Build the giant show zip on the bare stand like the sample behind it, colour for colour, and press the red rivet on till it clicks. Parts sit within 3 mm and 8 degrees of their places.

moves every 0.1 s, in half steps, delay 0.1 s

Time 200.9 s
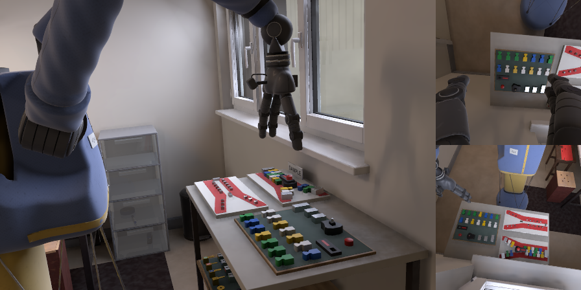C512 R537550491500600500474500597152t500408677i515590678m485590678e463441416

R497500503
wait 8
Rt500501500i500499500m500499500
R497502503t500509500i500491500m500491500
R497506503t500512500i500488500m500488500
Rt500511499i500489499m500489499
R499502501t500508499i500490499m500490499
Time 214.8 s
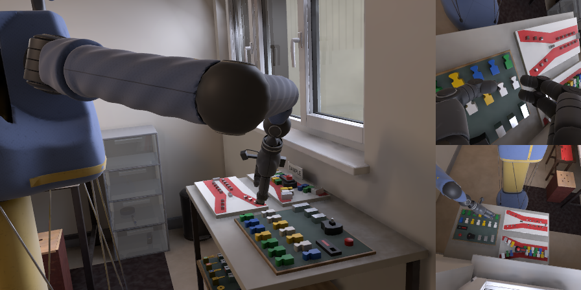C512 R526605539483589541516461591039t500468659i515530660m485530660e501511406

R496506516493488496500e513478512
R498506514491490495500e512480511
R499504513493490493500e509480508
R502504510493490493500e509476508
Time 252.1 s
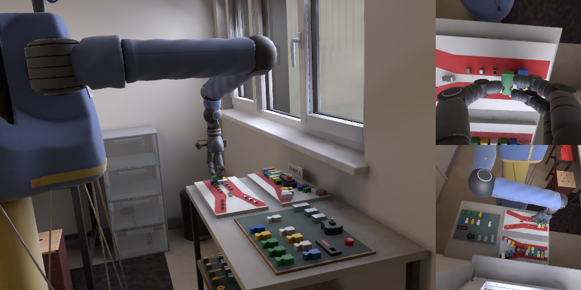C512 R491619640499600501475499597016t500478659i515517660m485516660e527496549

R494510500
R494512500500500497500
R496512502
R497512503
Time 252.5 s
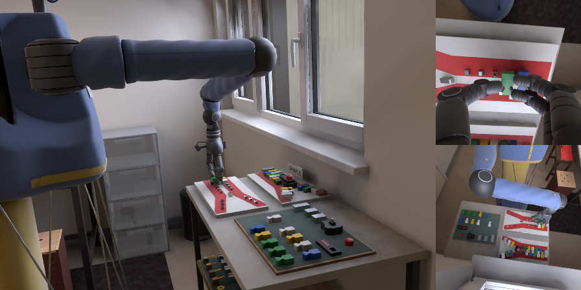C512 R490621640500600500475500597016t500478659i515517660m485516660e527497550

R497512503
R499512504
R499512504
R497510503
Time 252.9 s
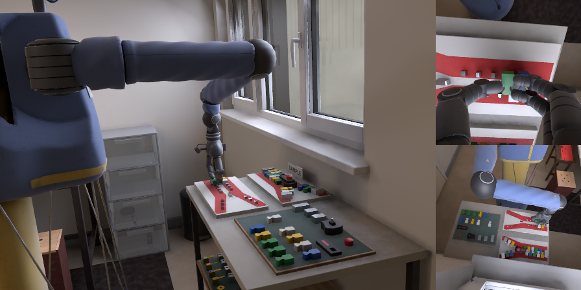C512 R490624640500600500475500597016t500478659i515517660m485516660e527499551

R499512501
R499508501
hold
hold
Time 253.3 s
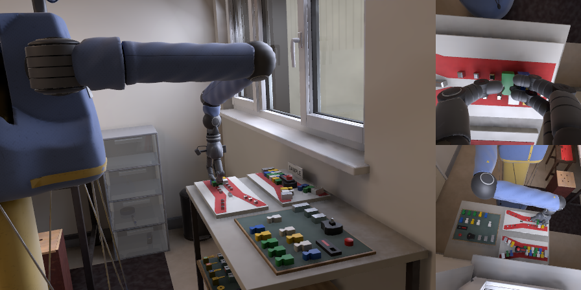C512 R490625641500600500475500597016t500478659i515517660m485516660e526501551

R499502501t500505498
R499504501t500502499i500498499m500499499
Rt500499500i500501500m500501500
Rt500498500i500502500m500502500
R497498500t500496500i500504500m500504500
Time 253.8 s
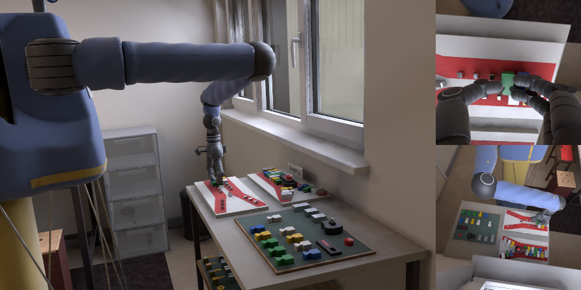C512 R490626641500600500475500597016t500478659i515517660m485516660e526501551

R499492499t500491500i500510500m500511500
R502488486i500511500m500513500
R506488467m500510500
R515490434e531486411
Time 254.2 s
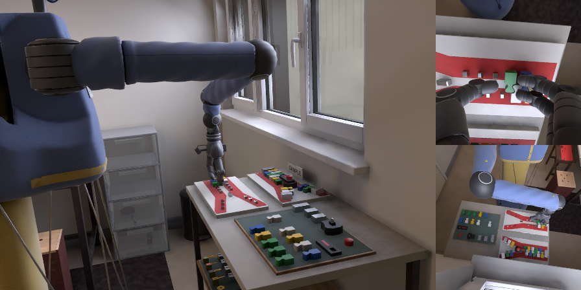C512 R491624638501600501475500597035t500470659i515527661m485527660e527500549

R522494406
R527496391
R527498389e530490362
R526496390499500501500e525484362
